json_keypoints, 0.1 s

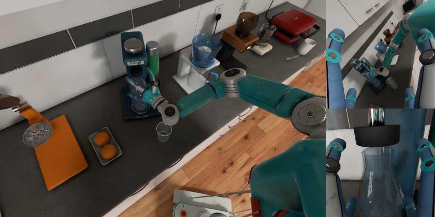R 553 -497 218, 76 -65 1, -43 -51 -74, 126, tips 0 -71 123, 71 0 123, 0 73 123, -73 0 123. L 325 103 559, -26 -96 -7, -95 24 18, 126, tips 0 73 123, 73 0 123, 0 -73 123, -73 0 123. Camera 393 -33 772, 5 -53 -85, -99 -16 5
{"right": {"points": [462.0, -418.6, 216.3, 584.4, -459.4, 272.0, 521.4, -534.5, 163.6], "thumb": [0.0, -70.8, 123.0], "index": [70.9, 0.0, 123.3], "middle": [0.0, 72.6, 122.9], "ring": [-72.7, 0.0, 123.4]}, "left": {"points": [355.5, 218.8, 566.9, 254.9, 120.8, 571.7, 394.2, 85.4, 545.6], "thumb": [0.0, 72.7, 123.1], "index": [72.8, 0.0, 123.1], "middle": [0.0, -72.8, 123.1], "ring": [-72.8, 0.0, 123.1]}}

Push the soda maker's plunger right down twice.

{"right": {"points": [448.2, -406.6, 216.8, 570.5, -447.5, 272.5, 507.4, -522.6, 164.2], "thumb": [0.0, -70.7, 123.1], "index": [71.2, 0.0, 123.2], "middle": [0.0, 72.7, 122.8], "ring": [-70.7, 0.0, 123.4]}, "left": {"points": [355.6, 218.9, 567.0, 255.0, 120.9, 571.7, 394.4, 85.5, 545.7]}}
